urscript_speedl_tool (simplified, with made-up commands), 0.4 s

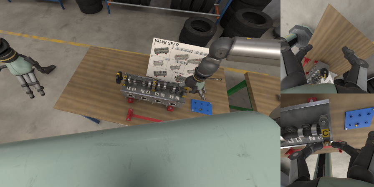R 283 587 301, 0 100 -1, 96 0 -28, 20, tips 0 -20 129, 23 102 129, 0 18 131, -23 101 131. L -504 462 311, -1 100 0, -29 0 96, 83, tips 0 52 145, 23 -102 130, 0 -49 146, -23 -102 129. Base. Camera 777, 0 90 44, 100 0 0

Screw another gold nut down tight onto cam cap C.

right: speedl(in_tool([0.001, -0.002, 0.006, 0.00, 0.01, -0.90]), a=5)
right: rq_move(237)
right: set_thumb([0.000, 0.011, 0.002])
right: set_index([0.000, 0.000, 0.000])
right: set_middle([0.000, -0.016, 0.000])
right: set_ring([0.000, 0.000, 0.000])
left: speedl(in_tool([0.000, 0.000, 0.000, 0.00, 0.00, 0.00]), a=5)
left: rq_move(85)
left: set_thumb([0.000, 0.000, 0.000])
left: set_index([0.000, 0.000, 0.000])
left: set_middle([0.000, 0.000, 0.000])
left: set_ring([0.000, 0.000, 0.000])
set_base([0.000, 0.000, 0.000])
